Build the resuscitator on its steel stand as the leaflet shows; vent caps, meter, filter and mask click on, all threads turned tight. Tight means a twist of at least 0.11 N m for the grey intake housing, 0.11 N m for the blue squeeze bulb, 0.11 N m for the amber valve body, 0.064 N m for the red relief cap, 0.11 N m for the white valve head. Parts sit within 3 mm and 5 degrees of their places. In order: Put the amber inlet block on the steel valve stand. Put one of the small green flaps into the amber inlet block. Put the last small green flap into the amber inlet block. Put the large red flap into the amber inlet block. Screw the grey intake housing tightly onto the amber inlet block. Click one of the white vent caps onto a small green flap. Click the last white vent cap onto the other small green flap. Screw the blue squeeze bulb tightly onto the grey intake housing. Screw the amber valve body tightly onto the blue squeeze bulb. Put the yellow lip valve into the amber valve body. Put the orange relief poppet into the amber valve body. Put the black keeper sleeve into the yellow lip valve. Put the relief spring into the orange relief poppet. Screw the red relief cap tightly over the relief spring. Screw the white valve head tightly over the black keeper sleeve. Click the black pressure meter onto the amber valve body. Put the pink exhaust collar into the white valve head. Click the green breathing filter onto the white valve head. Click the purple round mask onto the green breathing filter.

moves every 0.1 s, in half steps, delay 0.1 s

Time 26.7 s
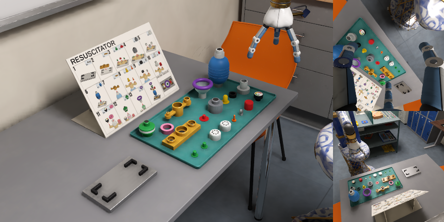C534 R581634537501600500470500405142t500418647i571541647m429541647e648558493

hold
R500494500
R500482500e500482500
R500466500e500464500
R500454500e500454500
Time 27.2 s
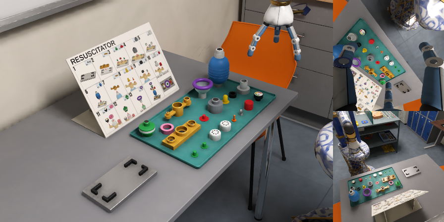C534 R581632537501600500470500405142t500418647i571541647m429541647e648557492

R500446500e500456500
R500446500e500456500
R500454500e500456500
R500460500e500456500
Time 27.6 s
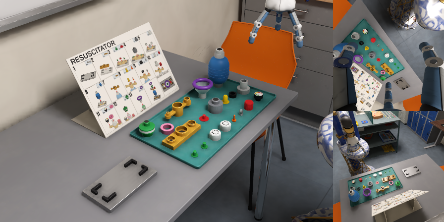C534 R581621537501600500470500405142t500418647i571541647m429541647e648547492

R500458500e500456500
R500460500e500458500
R500470500e497458501
R500486500e497474501
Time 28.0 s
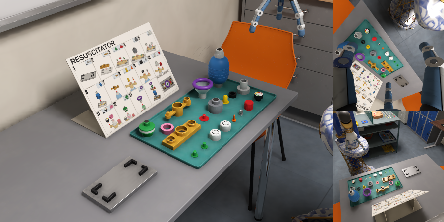C534 R581612537501600500470500405142t500418647i571541647m429541647e648538492

hold
hold
hold
hold
hold
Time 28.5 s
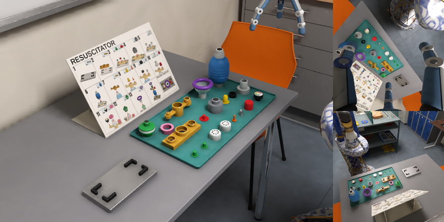C534 R581611537501600500470500405142t500418647i571541647m429541647e648534493

B503503497
B510510490
B518517483
B526524476
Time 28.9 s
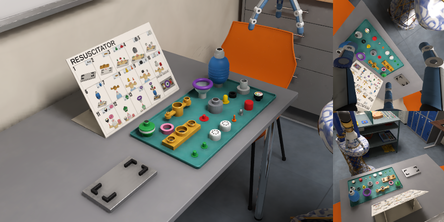C534 R579611537501600499468500405142t500418647i571541647m429541647e646534492

B532530470
B538535464
B542539460
B546542456
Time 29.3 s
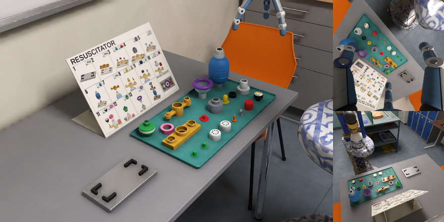C534 R567611537501600499460500408142t500418647i571541647m429541647e630534486

B547543455
B547543455
B546542456
B543539459
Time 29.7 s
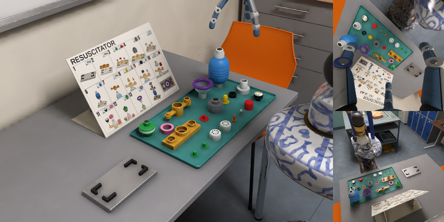C534 R549611539501600499448500415142t500418647i571541647m429541647e606534480

B541537462
B535532467
B529527472
B521520480
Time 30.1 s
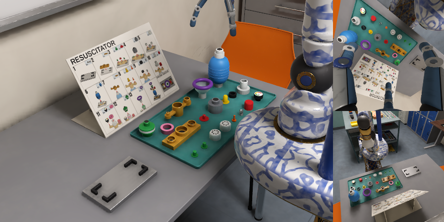C534 R535611542501600499439500421142t500418647i571541647m429541647e585534477

B513513487
B506506494
hold
hold
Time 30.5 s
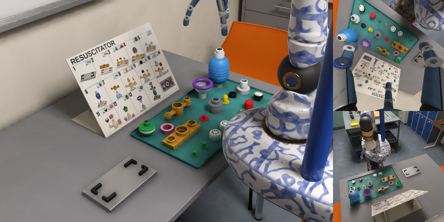C534 R532611543501600499436500423142t500418647i571541647m429541647e577534477

hold
hold
R500492500t500505500i496498500m504498500
R500484500t500510500i491495500m509495500
R497476498t500511500i490494500m510494500
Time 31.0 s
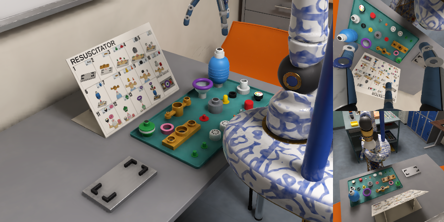C534 R532611543501600499436500423142t500419647i570540647m430540647e577534477

R494476494t500510500i491495500m509495500
R484494487500498500500t500507500i491495500m509495500
R473520479500494500500t500506500i491495500m509495500
R463546473500488500500t500505500i491495500m509495500
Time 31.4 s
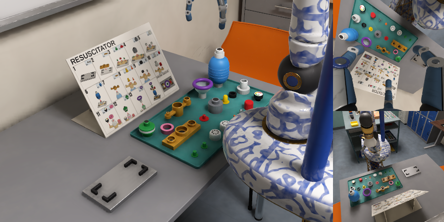C534 R530607542500600499437500423117t500433647i558533647m442533647e577534476

R456564468500484500500t500506500i491495500m509495500
R454578464500482500500t500507500i491495500m509495500
R452588463500482500500t500508500i491494500m509494500
R455592467499482502500t500508500i490494500m510494500
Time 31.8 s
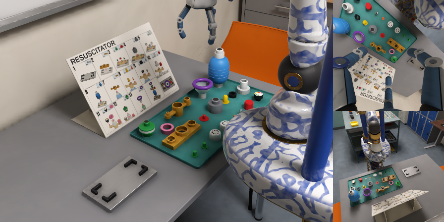C534 R521620536501600499445500416096t500440647i547527647m453527647e574535478

R456596468499480502500t500508500i496498500m504498500
R462600470500480500500t500508500i496498500m505498500
R466602472502480501500t500508500i497498500
R470602477501480503500t500504499i493496498m507496498
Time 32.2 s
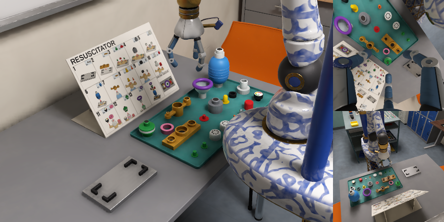C534 R512640529502600499458500409077t500450647i539523647m461523647e564536483

R473604479501480503500t500520495i472484490m527484490
R477604484500480500500t500503500i501500500m499500500
R480604487500480500500i507504502m493504502
R485604490501484503500t500493502
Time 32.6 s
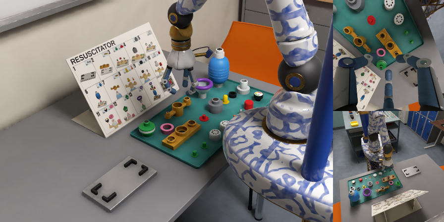C534 R506663524502600499472500404042t500465645i522513643m477513643e550542490

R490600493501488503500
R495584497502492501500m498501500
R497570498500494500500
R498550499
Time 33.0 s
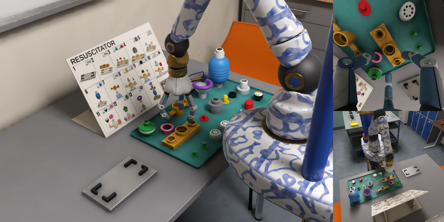C534 R504684523502600499481500402067t500458647i536521647m464521647e537551498

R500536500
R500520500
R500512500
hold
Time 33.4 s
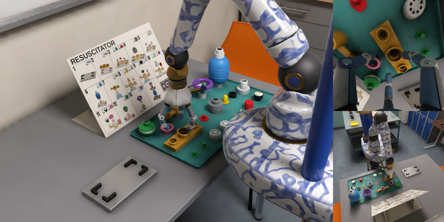C534 R504692522502600499482499402068t500458647i536521647m464521647e532556502

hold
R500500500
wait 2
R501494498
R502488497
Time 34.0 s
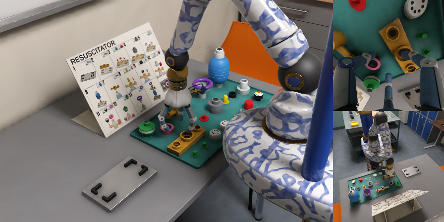C534 R504693522501600499482499402068t500458647i536521647m464521647e532557502

R511486488
R520488477
R524492471e510484478
R526496469500498500500e506486480
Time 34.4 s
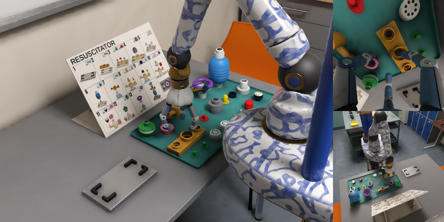C534 R506691520501600499482500402068t500458647i536521647m464521647e534554500

R521504476e502492489
R513506484
R506508492
R502508497
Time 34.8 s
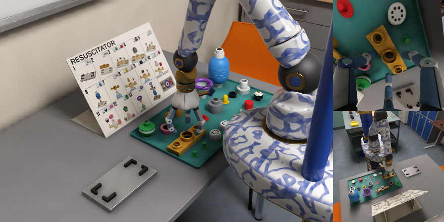C534 R510691515501600500483500401068t500458647i536521647m464521647e535552497

hold
hold
hold
R500506500t500503500i497499500m502499500
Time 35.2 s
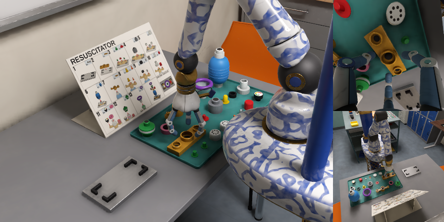C534 R510692514501600499483500401068t500458647i536521647m464521647e534553497

R502512501499500502500t500505500i495498500m504497500
R501518503t500505500
R499522502t500505500i496497500m504497500
R498520499t500505500i496497500m504498500
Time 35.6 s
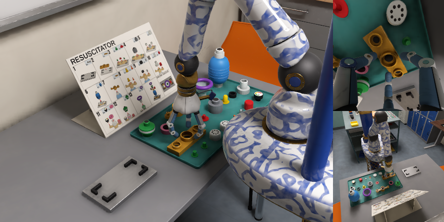C534 R510695515501600499483499401059t500463647i532519647m467519647e533555499

R500516500t500505500i496497500m505498500
Rt500505500i495497500m505498500
Rt500505500i495497500m504498500
Rt500505500i495497500m504497500
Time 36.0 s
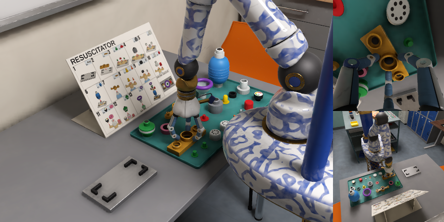C534 R510698515501600499483499401047t500469647i527516647m472516647e531557501

Rt500505500i495497500m504497500
Rt500501500i498499500m501499500
Rt500512495i484491493m516491493
Rt500524488i470483482m530483483
Rt500532482i462478472m538478473
Rt500530483i463478473m537479474
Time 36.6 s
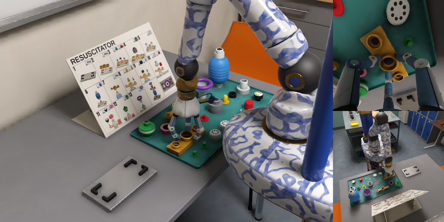C534 R510698515501600499483499401040t500473646i524514646m475515646e531557501

R500492500t500529485i463479474
R499484497
R496470495i463480474m537478474
R489460491
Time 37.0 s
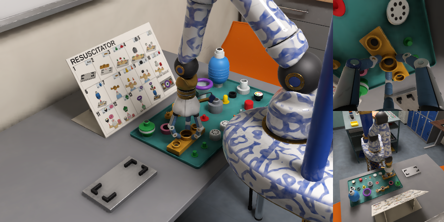C534 R510696514501600499483499401038t500475645i524513646m475515646e532556500

R473456475
R457458457
R441464444500502500500
R431470434
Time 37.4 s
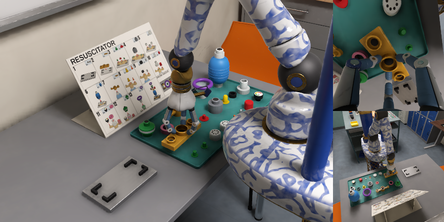C534 R505687509501600499483499401038t500475645i524513646m475515646e535551493

R424476427e478502442
R423482425i462481474
R423488425
R424492427
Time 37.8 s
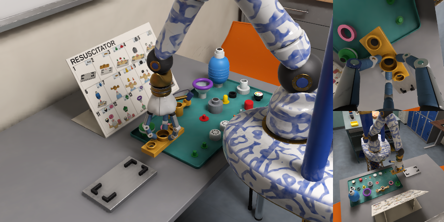C534 R489682495501600500482500402038t500475645i524513646m475515646e531551481

R422498426
R424502427499500502500
R427506430
R431510434e465536462
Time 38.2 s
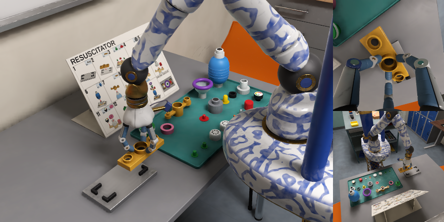C534 R472682479501600500482500402038t500475645i524514646m475515646e523556472

R443516445e467536466
R457520459e472532477
R475522476
R489524488
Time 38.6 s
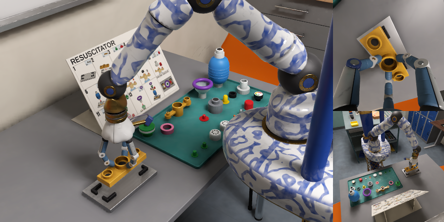C534 R460685468501600500482500402038t500475645i524514646m475515646e516564465

R495518497
R500512500
Rt500527486i462481474m538479474
hold
